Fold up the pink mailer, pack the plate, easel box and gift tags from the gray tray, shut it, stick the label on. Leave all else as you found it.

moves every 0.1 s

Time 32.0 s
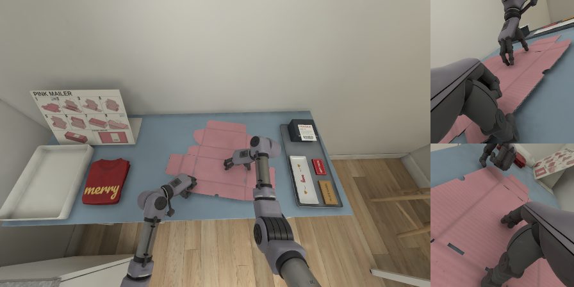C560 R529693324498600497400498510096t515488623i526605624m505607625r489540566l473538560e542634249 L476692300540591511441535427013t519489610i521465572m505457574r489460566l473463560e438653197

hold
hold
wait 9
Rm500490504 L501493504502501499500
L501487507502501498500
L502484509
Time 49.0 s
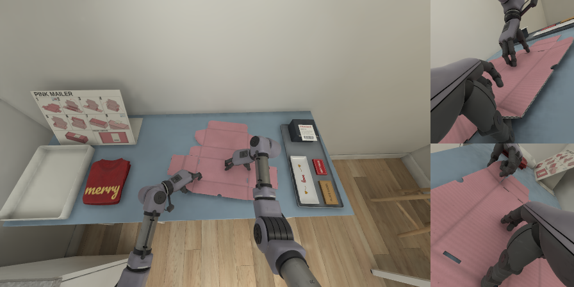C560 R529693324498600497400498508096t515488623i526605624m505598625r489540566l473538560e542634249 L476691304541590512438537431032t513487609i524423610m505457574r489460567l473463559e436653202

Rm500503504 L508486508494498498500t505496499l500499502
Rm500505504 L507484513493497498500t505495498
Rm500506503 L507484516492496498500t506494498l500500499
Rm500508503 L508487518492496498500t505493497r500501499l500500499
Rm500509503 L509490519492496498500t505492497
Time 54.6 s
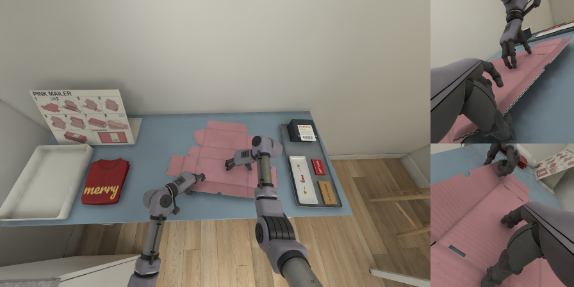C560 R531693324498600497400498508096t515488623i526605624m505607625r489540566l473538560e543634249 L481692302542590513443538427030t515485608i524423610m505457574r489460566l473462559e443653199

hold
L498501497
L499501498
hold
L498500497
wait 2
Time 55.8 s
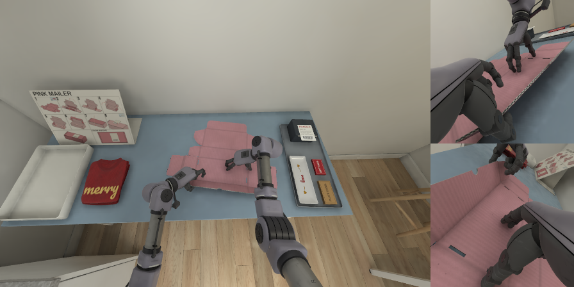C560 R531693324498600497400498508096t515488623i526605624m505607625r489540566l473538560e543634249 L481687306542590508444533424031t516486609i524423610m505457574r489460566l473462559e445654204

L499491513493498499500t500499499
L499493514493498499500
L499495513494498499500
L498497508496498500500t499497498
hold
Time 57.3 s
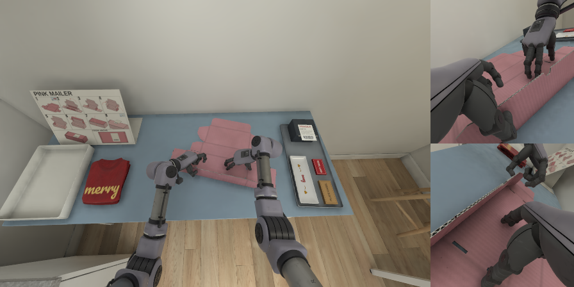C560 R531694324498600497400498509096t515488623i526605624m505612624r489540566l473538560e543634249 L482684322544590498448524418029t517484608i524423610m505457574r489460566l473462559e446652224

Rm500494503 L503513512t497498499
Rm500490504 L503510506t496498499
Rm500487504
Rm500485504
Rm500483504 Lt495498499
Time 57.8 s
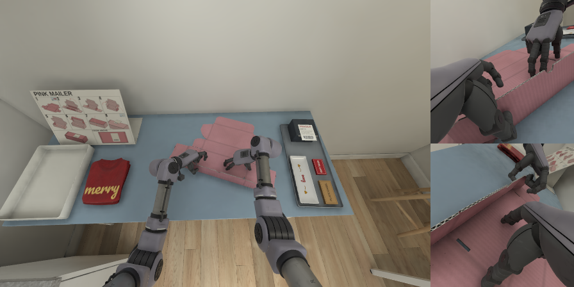C560 R530694324498600496400499510096t515488623i526605624m505616624r489540566l473538560e543634249 L483687326544590498448524418030t517485608i524423610m505457574r489460566l473462559e446652228

Rm500482504 L501503500
Rm500480504 L498501499501505500500
Rm500478505 L494498497501510500500t495498499
Rt501500500m500477505 L491496497501512500500t495498499
R502513490496498495500m500476505 L490496495501512500500
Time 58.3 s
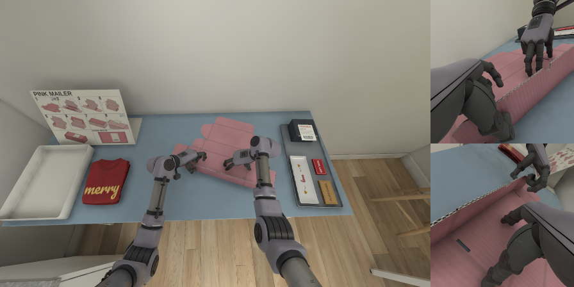C560 R530694324498600496400498509096t515487623i526606624m505614624r489540566l473538560e543634249 L481686326543590494439524425029t514484608i524423610m505457574r489460566l473462559e442651231

R502503495498500497500m500475504 L492497489504509500500
R502492502500501498500t501502501m500475504 L494499482507506500500t498499499
R503488514501504497500m500480502 L495503478508504499500t500499499
R501486527502508497500t500501500m500499500 L495506481508503499500t502501500
R499489531502509498500m500514498 L495510484508502500500t503502501
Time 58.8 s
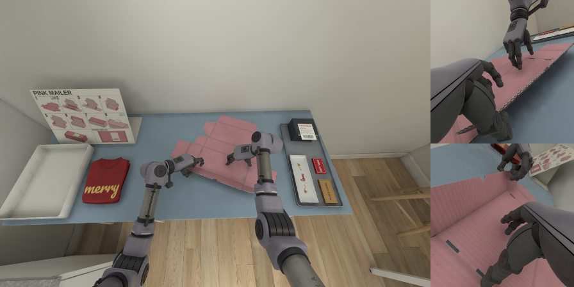C560 R531689330498600498401499516094t516488623i526606624m505588628r489540566l473538560e543631253 L477686318543590500431533435028t512483607i524423610m505457574r489460566l473462559e435652224

R500492530502509498500t499499500m500517498 L496513484507502500500t503502501
R501492530502510498500m500513498 L498510490505502499500
R500492530503509499500
R500495519502505499500
R501499505
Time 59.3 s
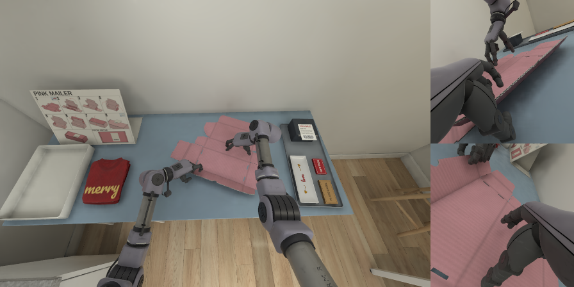C560 R531685345501600501405500530096t515488623i526606624m505606625r489540566l473538560e544620262 L476690314544590506430538439030t515485608i524423610m505457574r489460566l473462559e433653218

hold
hold
L500500500
hold
L500501499
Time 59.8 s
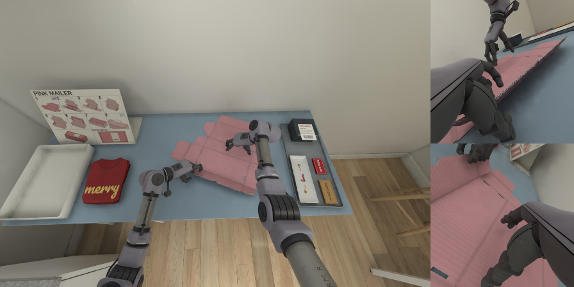C560 R531685345501600502405501531096t515488623i526606624m505606625r489540566l473538560e544620262 L476690314544590506430538439030t515485608i524423610m505457574r489460566l473462559e433653218

L500501499 B501502498
L501500498500499500500 B501504496
R499500499500499500500 L501500496 B502506494
R499500497500498500500 L501501494500498500500 B503508493
R499501497500498500500 L501500494 B504510491
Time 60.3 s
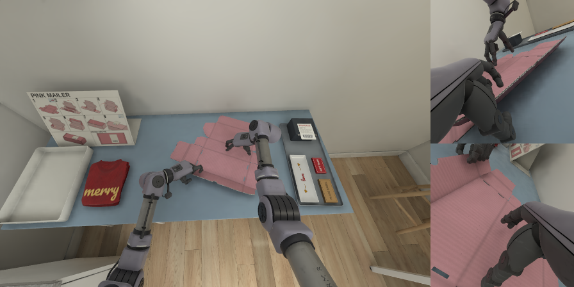C560 R531685344501600502404501529096t515488623i526606624m505606625r489540566l473538560e544621262 L477690312543590507431538438030t515485608i524423610m505457574r489460566l473462559e433653216

R499500498500498500500 L501500494500498500500 B504511489
R499500497500498500500 L502500493500498500500 B504512488
R499501496500497500500 L503501491500497500500 B504513487
R499501496500497500500 L502501491500497500500 B505514486
R499500496500497500500 L502500491500497500500 B505514486
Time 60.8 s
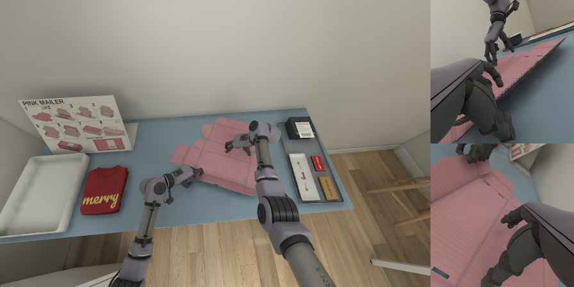C560 R527687343501600502403500525096t515488623i526606624m505606625r489540566l473538560e540623262 L474692309543590509434538435030t515485608i524423610m505457574r489460566l473462559e432655211

R500500496500497500500 L503500491500497500500 B506515485
R499501496500497500500 L503500490500498500500 B506515485
R499500497500498500500 L503500492500498500500 B505514486
R499499497500498500500 L503500493500497500500 B504513487
R500500496500497500500 L503501491500497500500 B504513488
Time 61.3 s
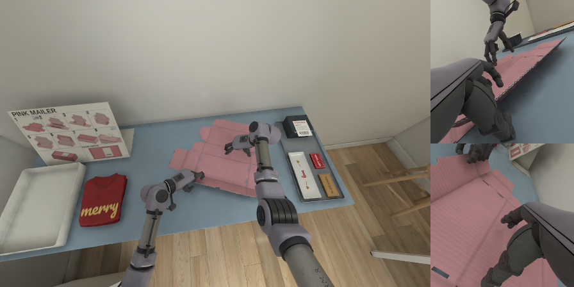C561 R526688343501600502402500519096t515488623i526606624m505606625r489540566l473538560e540626263 L475693306542590512438538431030t515485608i524423610m505457574r489460566l473462559e436657205

R499501497 L502500492500498500500 B504512489
R500500498500498500500 L502500495500498500500 B504510490
R501500497 L503500496 B503508492
R501500498 L503500496 B503507493
R499501498499499500500 L501500496499499500500 B502505495
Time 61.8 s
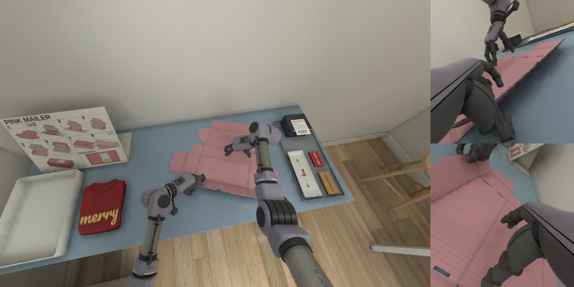C560 R527686341501600502401500517096t515488623i526606624m505606625r489540566l473538560e541624261 L478691302542590512440538430030t515485608i524423610m505457574r489460566l473462559e440654200

hold
hold
hold
hold
R503508502500503499500 L500500503500501500500
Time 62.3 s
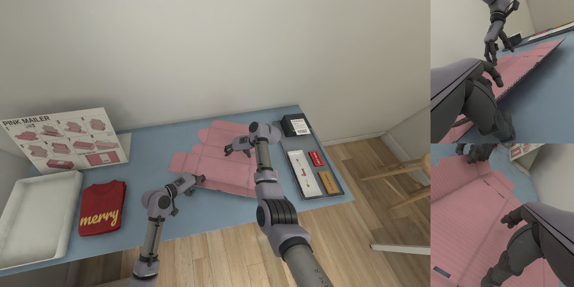C561 R528686338501600502401500515096t515488623i526606624m505606625r489540566l473538560e542624259 L479690299542590512441537429030t515485608i524423610m505457574r489460566l473462559e441653197

R506515504500505498500 L501500505
R505515503 L501500506500501500500
R502512501500501499500 L500500505500502500500
R500511499 L500500505
R499510497 L500499506500501500500
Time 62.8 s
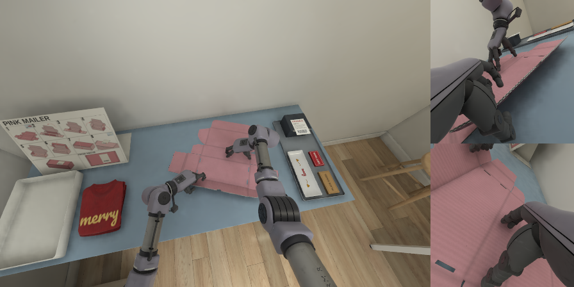C561 R529693339503600501402503520096t515488623i526606624m505606625r489540566l473538560e543622261 L479690301542590511439537430030t515485608i524423610m505457574r489460566l473462559e440654200

R499510495 L501499506500502500500
R499513493 L500500505
R498512492
L499501499
R499511493m500501502
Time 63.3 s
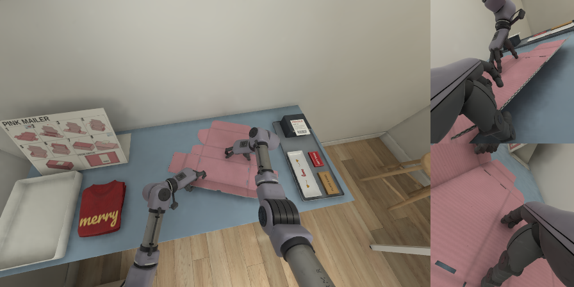C560 R529694338500600503402500520096t515488623i526606624m505606624r489540566l473538560e543624259 L479690304542590510438537431030t515485608i524423610m505457574r489460566l473462559e440654203

hold
Rm500501503
R498511493 L499500498
hold
L500500499
Rm500502502 L500499499
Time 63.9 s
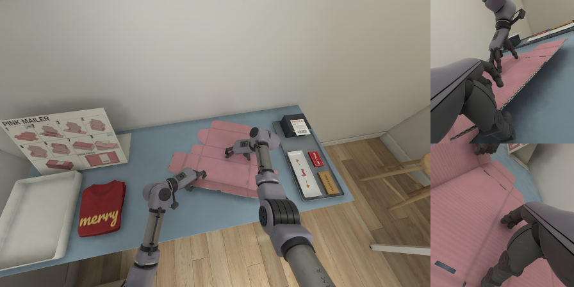C560 R529694338499600504402499520096t515488623i526606624m505605625r489540566l473538560e543624259 L480690304542590511438537431030t515485608i524423610m505457574r489460566l473462559e440654203

hold
L499500498
hold
Rm500503502
R498513492 L499498501498500500500
R497515491497500495500 L499493506495499500500
R496517490 L499490510494498500500
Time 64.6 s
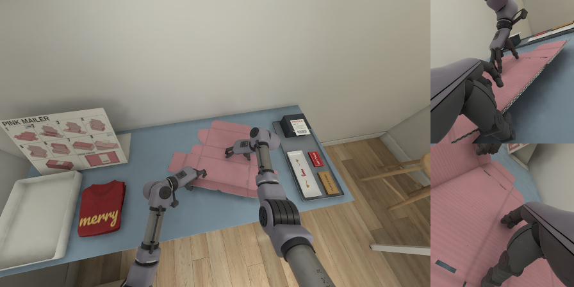C560 R529694338499600504402498520096t515488623i526606624m505606626r489540566l473538560e543625258 L480689305542590509438536430030t515485608i524423610m505457574r489460566l473462559e441654205

Rm500503501 L500489513493498500500
L500490514492498500500
L500492515492498500500
L501494516494498499500
Rm500504502 L502495517496498499500
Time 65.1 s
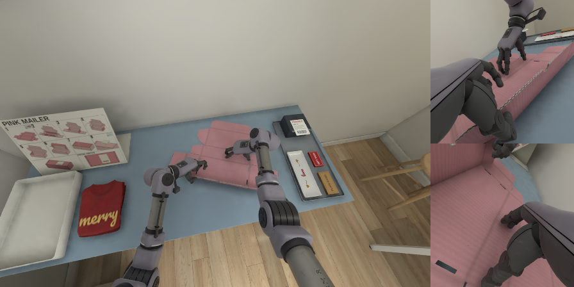C560 R529694338499600505402498520096t515487623i526606624m505606625r489540566l473538560e543625258 L481684312543590498441527424030t516485609i524423610m505457574r489460566l473462559e443654217

L502496517497499500500t498499500
L502498517
Rt501501500 L501500513t498497499
L501501507t497496498
Rm500505501 Lt497494498
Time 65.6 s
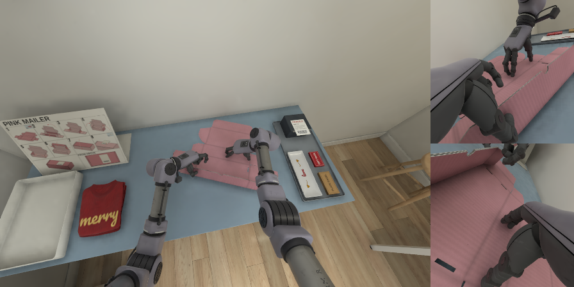C560 R529694339499600505402498522096t515488623i526606624m505606625r489540566l473538560e544625258 L482683320543590495442523422033t517488610i524423610m505457574r489460566l473462559e444653224

L502501501t496494498
Rt500499500m500505501 Lt496493498
Lt496493497
Lt496493497
Lt496493497
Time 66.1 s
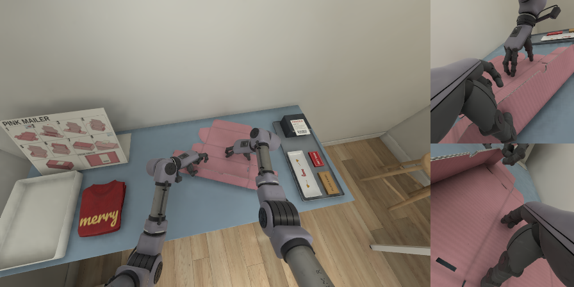C560 R529694339499600505402498522096t515487623i526606624m505607625r489540566l473538560e544625258 L482682320543590495442523422031t516486609i524423610m505457574r489460566l473462559e444653225

Lt496494498
hold
hold
L502503504501502499500t497495498
L503504508501504499500
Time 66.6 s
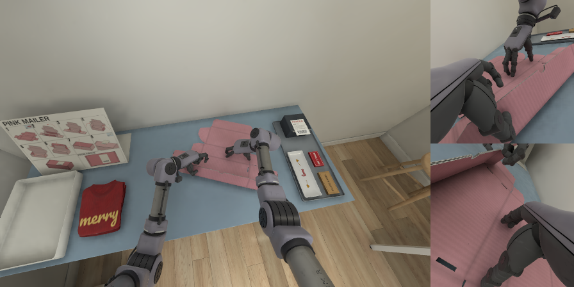C560 R529694339499600505402498522096t515487623i526606624m505607625r489540566l473538560e544625258 L482683321543590494441523422030t515485608i524423610m505457574r489460566l473462559e444653225

L504505512
Rm500502502 L505507513
Rm500500503 L505509512t497496499
Rm500498503 L505510513
Rm500495503 L505512513
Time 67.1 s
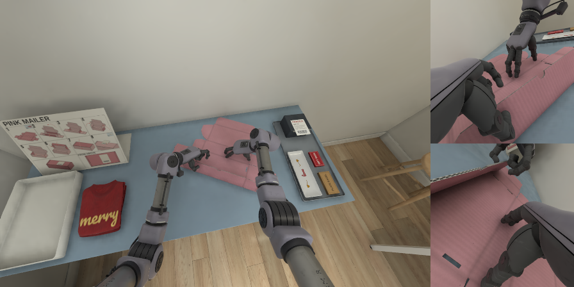C560 R529695339498600505403497522096t515487623i526606624m505614624r489540566l473538560e543625258 L483685326543590494440523424028t515483608i524423610m505457574r489460566l473462559e445651232

Rm500492503 L505511510t498497500
Rm500490503 L502508504t499498500
Rt500502500m500489503
Rt500502501m500488503 Lt499498500
Rm500487503 Lt499499501
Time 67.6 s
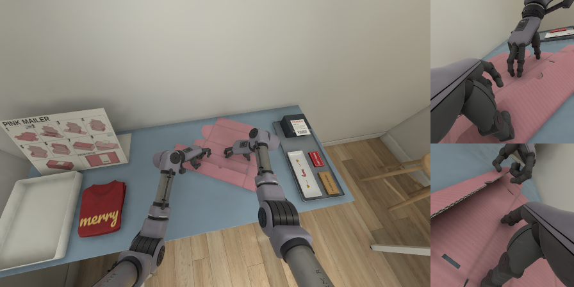C560 R529695339499600504402498522096t515486622i526606624m505613624r489540566l473538560e543625258 L485688330543590494440524424028t514483608i524423610m505457574r489460566l473462559e445650235

Rm500485504
Rt501504501m500484504
Rm500483504 L502504500500504500500t499499501
Rm500482504 L504504504500509500500
Rt501504502m500481504 L504506507501508500500t499499501
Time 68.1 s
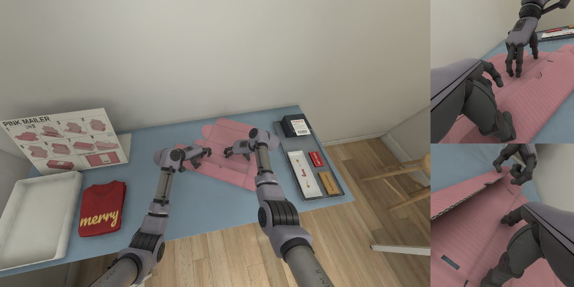C560 R528695339499600505402498522096t515487622i526605625m505612624r489540566l473538560e543625258 L485688331542590491435523428031t517486608i524423610m505457574r489460566l473462559e445649239

Rm500480504 L504508506501504499500
Rt500504501 L504508503t495497500
Ri500501500m500482504 L503507501t495496500
Rt500504501 Lt494496500
Rt501504501m500483504 Lt493496500
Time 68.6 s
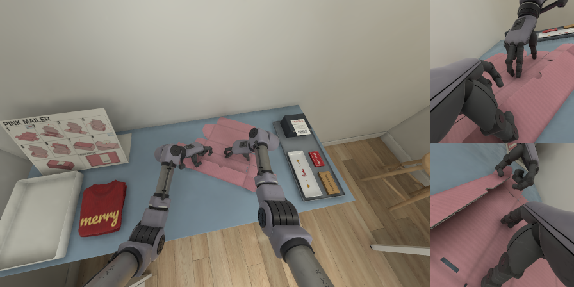C560 R528694338499600504402498521096t515488623i526605625m505607625r489540566l473538560e543625258 L486689334542590489433523430031t519486609i524423610m505457574r489460566l473462559e445647243

hold
Lt492495500
hold
Lt492495500
hold
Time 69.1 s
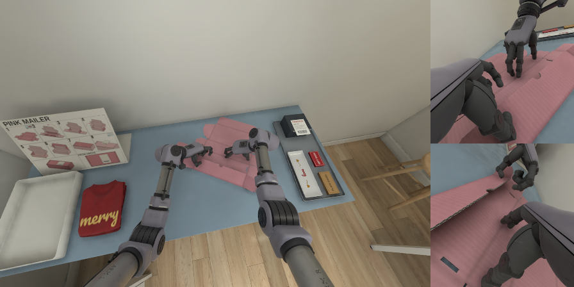C560 R528694338499600504402498521096t515489623i526605625m505606625r489540566l473538560e543625258 L486689334542590490433523430030t515485608i524423610m505457574r489460566l473462559e445647242

hold
hold
Rt500503500
hold
hold
Rt500503501 Lt496496500
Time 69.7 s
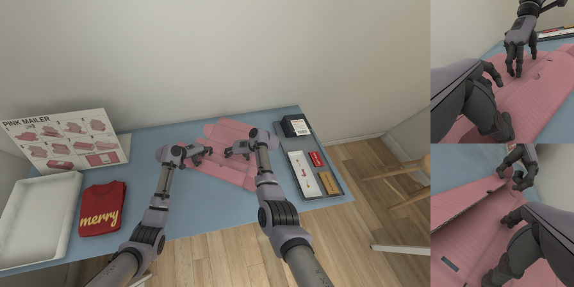C560 R528694338499600504402498521096t515490623i526605625m505606625r489540566l473538560e543625258 L486689334543590490433524430030t514485608i524423610m505457574r489460566l473462559e445647242

hold
hold
L498496494
L496488488t497496500
Rt500502500 L495485484
L495485484t500498500
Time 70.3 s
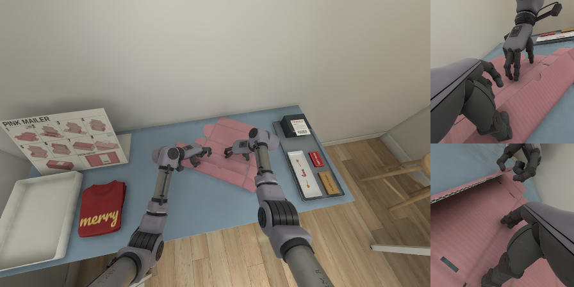C560 R528694338499600504402498521096t515490623i526605625m505606625r489540566l473538560e543625258 L485684329543590490433524430027t512482608i524423610m505457574r489460566l473462559e444649238

L496483486t501499500
Rm500485504 L497482490t502500500
Rt500503501 L498480493t502500500
L499481494t502501500
Rm500485503 L499489495t502502500
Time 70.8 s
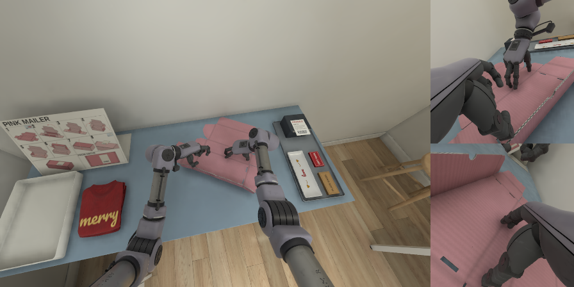C560 R528694338499600504402498520096t516491623i526605625m505606626r489540566l473538560e543625258 L484673326543590491433525430028t514483609i524423610m505457574r489460566l473462559e443650235

hold
Rt500502500 Lt501502500
Rm500486503
hold
Rt500501500
L500502497
L501503497
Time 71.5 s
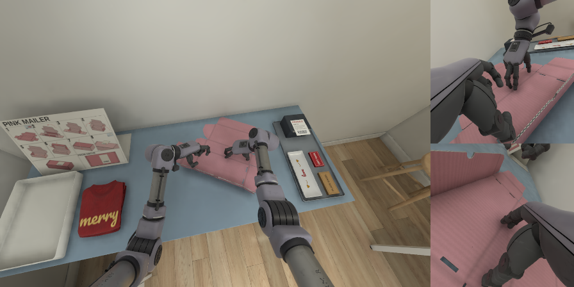C560 R528694338499600504402498520096t516491623i526605625m505606625r489540566l473538560e543625258 L483673326543590490433525430030t515485609i524423610m505457574r489460566l473462559e443650235

hold
Rm500487503
hold
hold
hold
hold
hold
Rm500488503
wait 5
Rm500488502
hold
hold
Rm500489503
hold
hold
hold
hold
Rm500489504
hold
hold
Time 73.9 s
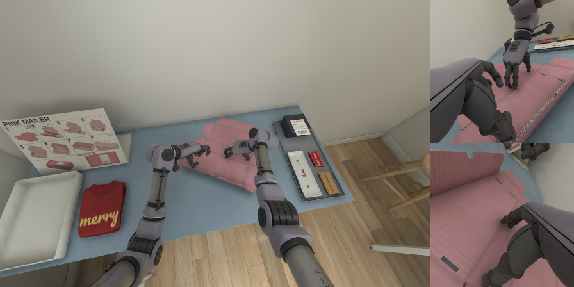C560 R528694338499600504402498520096t515491623i526605625m505607625r489540566l473538560e543625258 L484673326543590490433525430030t515485609i524423610m505457574r489460566l473462559e443650235

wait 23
Rt501501501
hold
hold
hold
hold
hold
hold
hold
hold
hold
hold
hold
Lt500500501i500499502m500500501
Lt500504507i500493509m500499511
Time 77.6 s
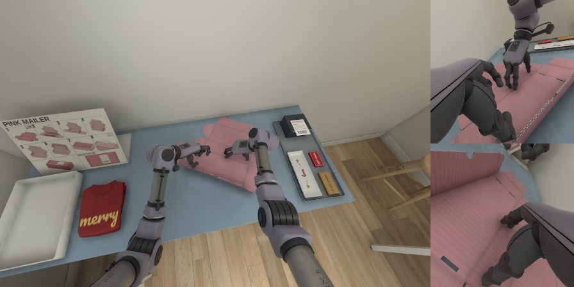C560 R528694338499600504402498520096t516492624i526605625m505606625r489540566l473538560e543625258 L484673326543590490433525430030t515485609i524422611m505457575r489460566l473462559e443650235

Lt500513514i501482515m500487534
Lt500523513i502478512m500456547
Lt500523507i501483505m500443537
Lm500452516
Li500496499m500475502
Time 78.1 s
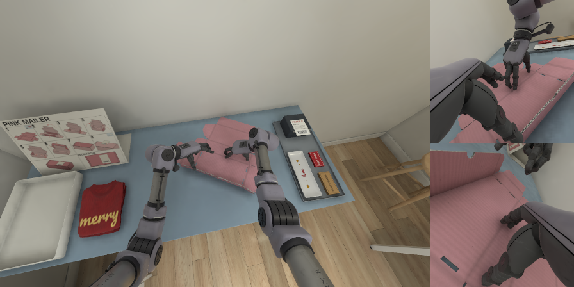C560 R528694338499600504402498520096t516492624i526605625m505606625r489540566l473538560e543625258 L484673326543590490433525430096t515511623i526396625m505399626r489460566l473462559e443650235

Lm500490499
hold
R502514490 L499499496t500494502i500502501m500502500
R501504494498500497500 L495491493t500490501i499506501m500507500
R500493497499500499500 L489486487499498500500t500487501i499509501m500510500
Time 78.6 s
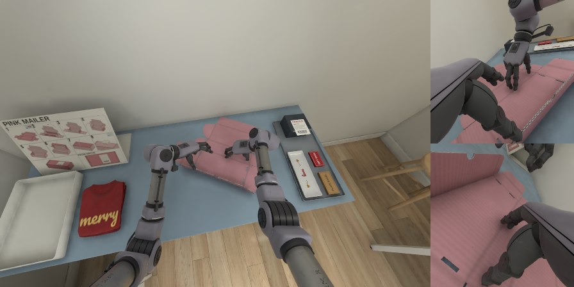C560 R528694338499600504402498520096t516492624i526605625m505605627r489540566l473538560e543625258 L483671325543590490433525430094t515507624i526398625m505397625r489460566l473462559e443650235

R499481500500500499500t500499500 L481491475497493500500t500488500i499510500m500511500
R499471501t499497500m500503499 L474498467495488500500t500490500i499510500m500511500
R499470494500499500500t499496499m500509497 L469501462493485500500t500490500i499510500m500511500
R499473487501497502500m500509497 L469502461493485500500t500490500i499510500m500511500
R501476483502496503500m500506498 L470502462494486499500t500494500i499510500m500511500
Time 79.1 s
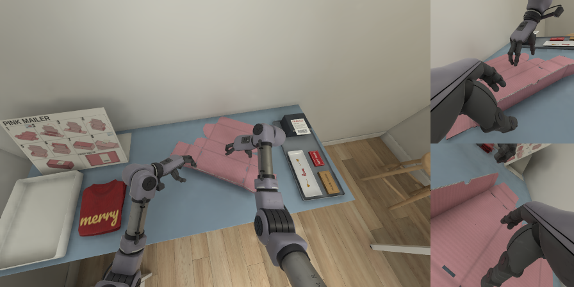C561 R528680336497600506402496519096t515489623i526605625m505604626r489540566l473538560e541630253 L469669308545589492450517415060t515490625i524414626m505414625r489460566l473462559e429654215

R502478480502496504500 L470502464494486499500t500496500i499509500m500505500
R503479477501495504500 L469502463493485500500t500497500i500504500m500505500
R503481478501495504500 L472501465494487500500i500503500m500504500
R501489487 L484501479496492500500t500497500
L496501495t500492499i500506499m500503499r500500499l500500499
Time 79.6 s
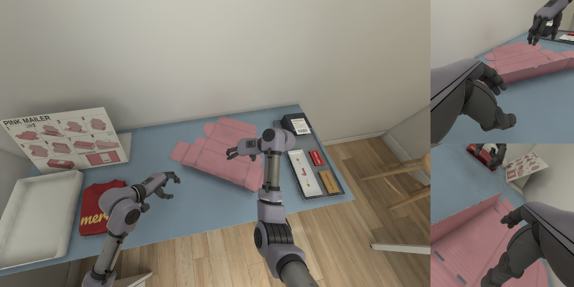C561 R528670325491599508401490511096t515488623i526605625m505606625r489540566l473538560e541636246 L455669290547588494472508404045t515484625i523423626m505424625r489460566l473462559e409647193

L501500502t500499500i500501500m500501500r500499500l500501500
R501500501 Lt499500500m500499500
Li500498500l500500501 B500501498
Lt500501500m500499500 B501510489
Lr500501500 B503525474
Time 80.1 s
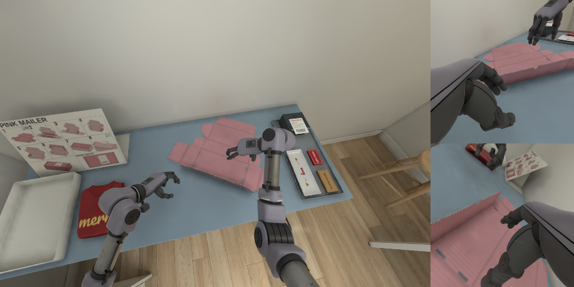C560 R529673325491599508401490513096t515488623i526605625m505606625r489540566l473538560e540640246 L455673292547588492470508405044t515483624i523424625m505423625r489459566l473462560e408651194

B505540459
B507549448
B507552445
B507548449
B505539459
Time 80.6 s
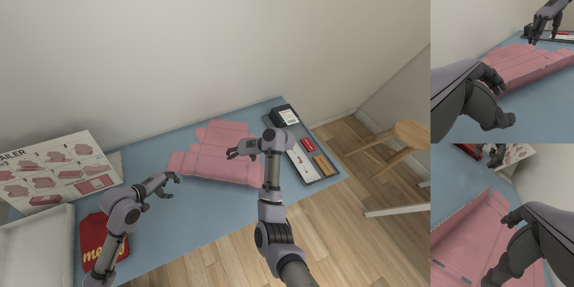C561 R529670323490599508402489514096t515488623i526605625m505606625r489540566l473538560e541636243 L454669290546588492469508405044t515483624i523424625m505423625r489460566l473462560e408647191

B503524475
B501508491
hold
hold
hold
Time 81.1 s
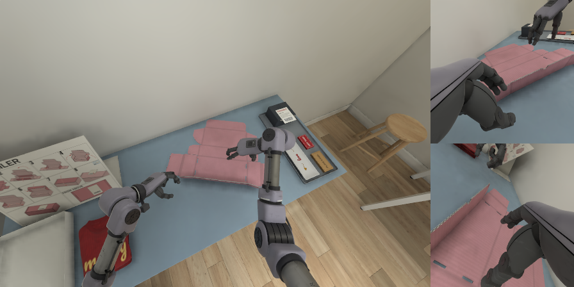C559 R532669331491599508401490511096t515488623i526605625m505606625r489540566l473538560e545636251 L458669295547588493472508404044t515483624i523424625m505423625r489460566l473462560e413647197

hold
hold
hold
hold
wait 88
R500520500496500497500 L501507501
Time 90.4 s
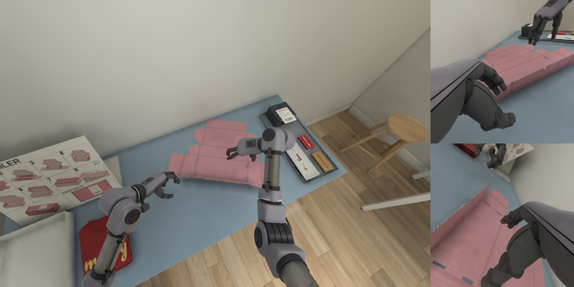C559 R532669331491599508401490511096t515488623i526605625m505606625r489540566l473538560e545636251 L458669295547588494472508404044t515483624i523424625m505423625r489460566l473462560e413647197

R500540501492500494500 L503514501
R500547500490500493500 L504517501
R500543500491500494500 L503517501501501500500
R500532500495500496500 L502517501
R500517500499500498500 L501516501
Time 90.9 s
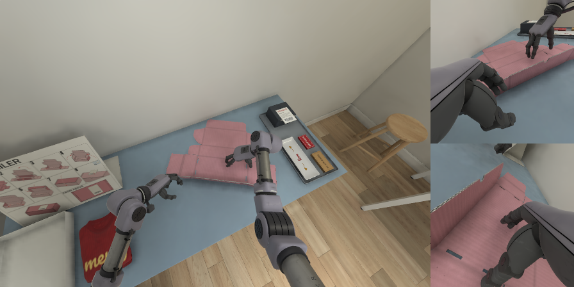C559 R532691331500600493401501512096t515488623i526605625m505606625r489540566l473538560e545631257 L460677296547588494471509405044t515483624i523424625m505423625r489460566l473462560e419649196

R500511498 L501517501
R500509497 L501518501
R499511495 L501517501
R499512494 L500516501
R499512493m500500502 L499510500
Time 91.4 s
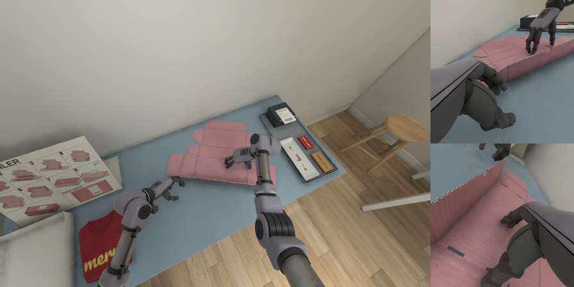C559 R532694330499600495401500512096t515488623i526605625m505606624r489540566l473538560e545632256 L460686297547588494471509405044t515483624i523424625m505423625r489460566l473462560e422650196

hold
L499500498
Rm500500503
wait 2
Rm500501503 L498499499
L498498499
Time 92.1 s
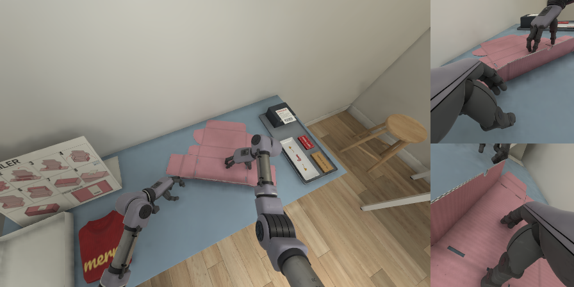C559 R532694330497600496401498512096t515488623i526605625m505606625r489540566l473538560e545633255 L460687297547588494471509405044t515483624i523424625m505423625r489460566l473462560e422650196

L498499499
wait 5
Rm500502502
hold
L499500499
R498513493m500502501 L499501510
R498514492496500494500 L500502524
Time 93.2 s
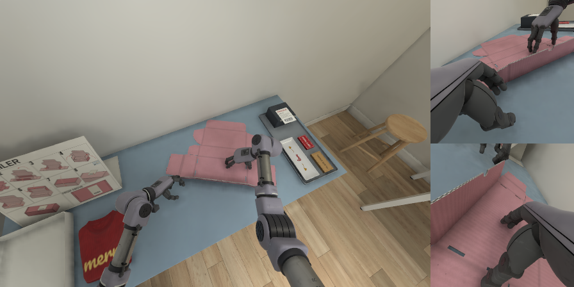C559 R532693330497600496401497512096t515488623i526605625m505606626r489540566l473538560e546633255 L460687299547588494471509405044t515483624i523424625m505423625r489460566l473462560e422650198

R498515492 L502501530
L503500528
R498514492497500495500 L506500525499499499500
R497514492 L510499522498498499500
Rm500501502 L513498517497498498500
